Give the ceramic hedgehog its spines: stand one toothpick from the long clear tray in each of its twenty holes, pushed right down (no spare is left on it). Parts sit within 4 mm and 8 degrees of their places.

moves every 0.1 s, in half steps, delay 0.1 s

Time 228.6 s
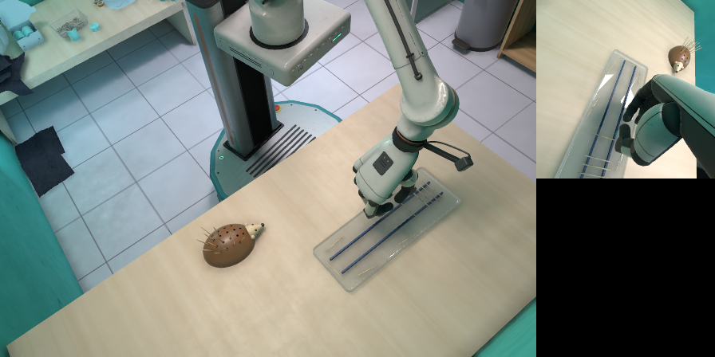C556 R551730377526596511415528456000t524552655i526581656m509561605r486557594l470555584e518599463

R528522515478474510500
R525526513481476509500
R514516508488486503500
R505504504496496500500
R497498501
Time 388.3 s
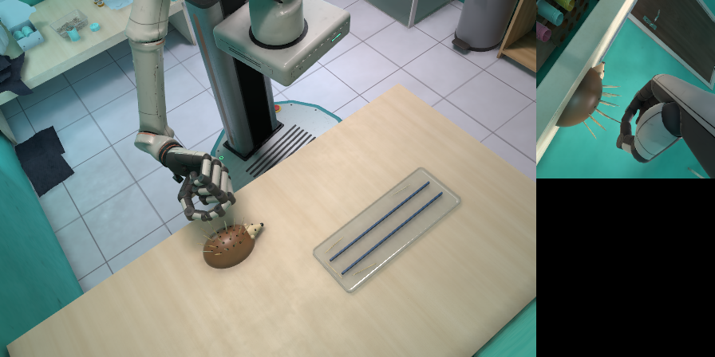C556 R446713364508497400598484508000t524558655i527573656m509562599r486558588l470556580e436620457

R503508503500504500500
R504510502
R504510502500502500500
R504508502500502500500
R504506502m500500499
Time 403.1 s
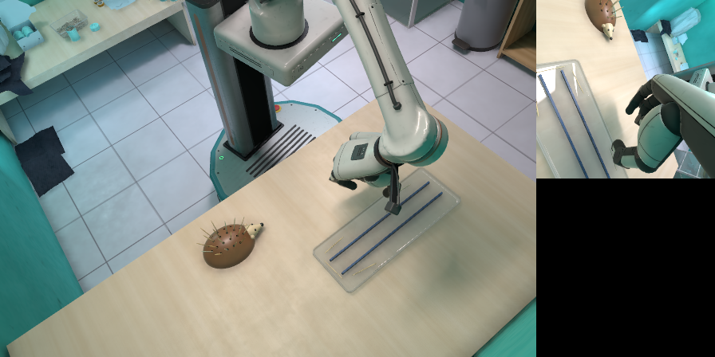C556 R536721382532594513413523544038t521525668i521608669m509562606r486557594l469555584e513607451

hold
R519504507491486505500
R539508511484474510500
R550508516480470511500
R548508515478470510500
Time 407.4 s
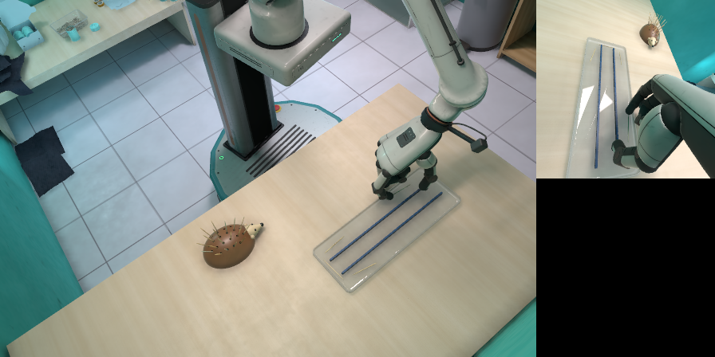C556 R560737389517598489403515483038t521525668i521608669m509562606r486557594l469555584e529602467

R510500507
R511500505
R511498501
R511498496
R510498492
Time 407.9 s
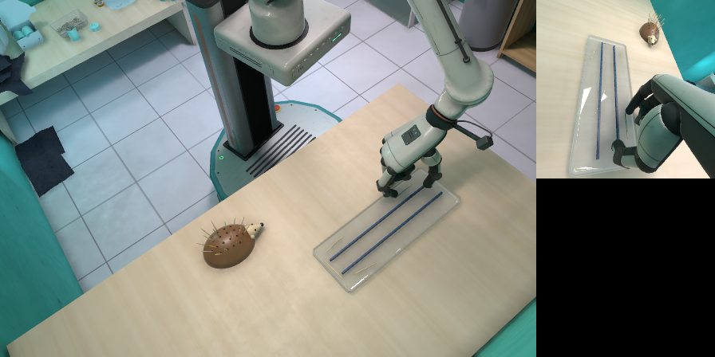C556 R563737390516598489403514483038t521525668i521608669m509562606r486557594l469555584e531603467

R510498492
R510498492
hold
R501496498
R498486499
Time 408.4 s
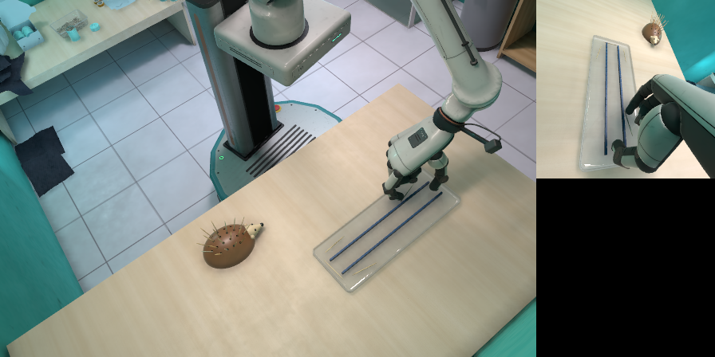C556 R566737388516598489402514483038t521525668i521608669m509562606r486557594l469555584e532605466

R498476499
R497482501
hold
R499498502
hold
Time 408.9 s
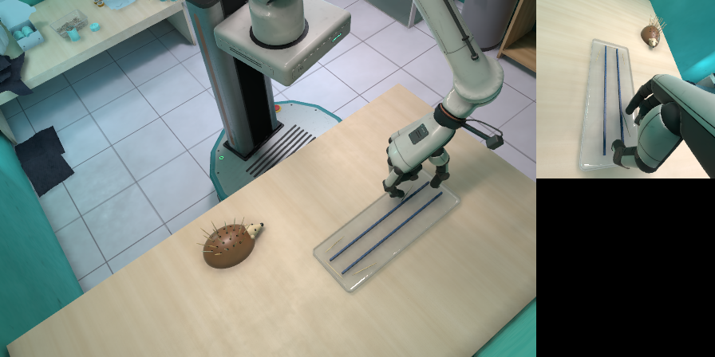C556 R566734388517598489403515483038t521525668i521608669m509562606r486557594l469555584e531603467

hold
hold
R492488503502492505500t501505491i501495490
R486478507501484512500t502511487i502489488
R482478510500480515500t502511488i502489489
R482492511500478515500t502509494i502490496
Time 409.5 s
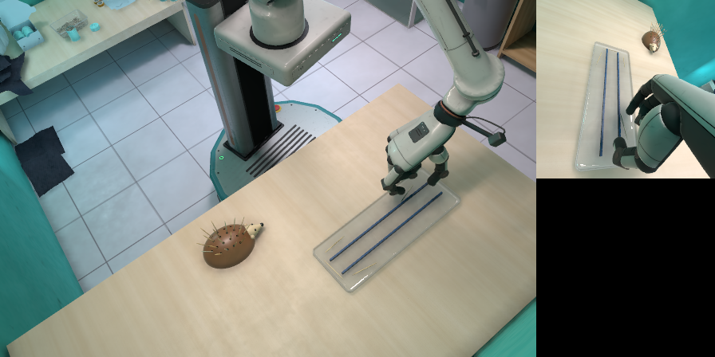C556 R564731389513599491403511477029t522531660i523602660m509562606r486557594l469555584e531602468

R483506508500478515500t501505498i501491499
R485514509500482513500t501504500i501495500
R490512507500490509500i501495500
Rt500502500i500496500
Rt500502500i500496500
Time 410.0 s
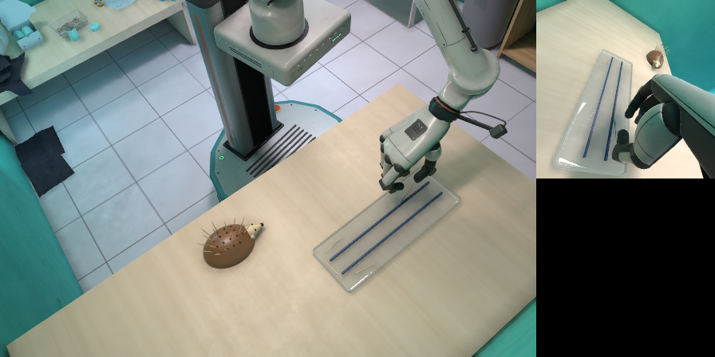C556 R560733391503600493408500461014t524541655i525590656m509562606r486557594l469555584e532601470

Rt500503500
Rt500504500
Rt500504500
Rt501503498i501495498m500500499r500500499
Rt500501500i500499500m500501500r500501500
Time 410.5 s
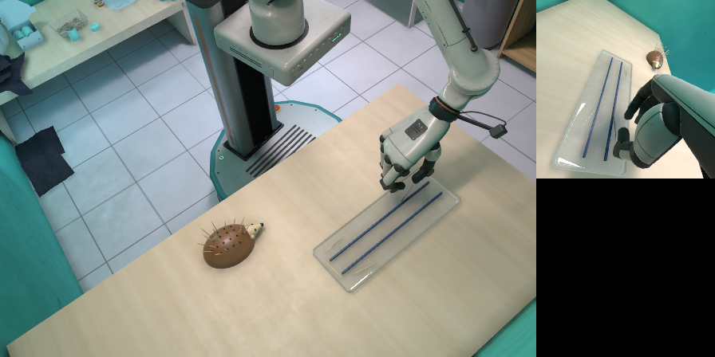C556 R560733391502600492408499461007t524545655i525587657m509561606r486557594l469555584e532602470

Rt500502499i500497499m500500499r500500499
Rt500500501i500502501m500500501r500500501
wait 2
R499482506500512504500t500497500i499503500
R498468514502526510500t499492500i498508500
R501472518504532511500t499487500i498513500
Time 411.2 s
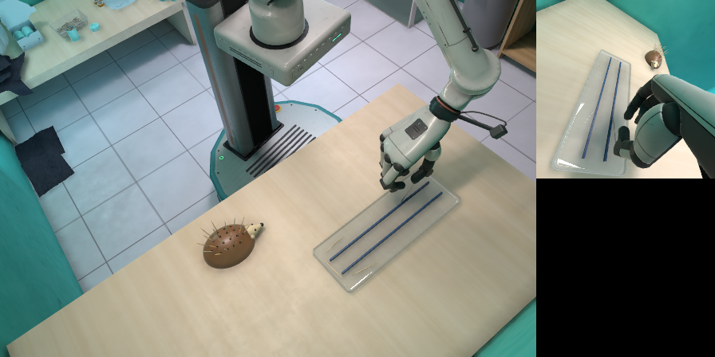C556 R560731391501600492407498464006t525547655i525587657m509562606r486557594l469555584e532602470

R502488521504534511500t497484507i497516507
R500496520503536512500t496485513i498511510
R500502520505536513500t497492510
R499514517504532511500t498497505i499504506
R498524514505528509500t499500501
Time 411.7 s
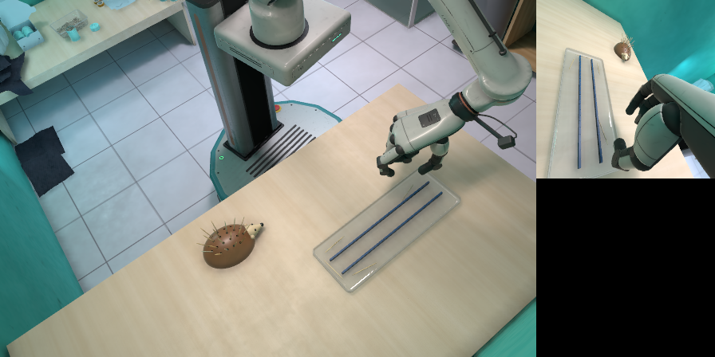C556 R560727396488599497401488496036t520526666i522605666m509561606r486557594l469555584e538610466

R498518510504518506500
R498506504t501500500
Rt502499501
hold
hold
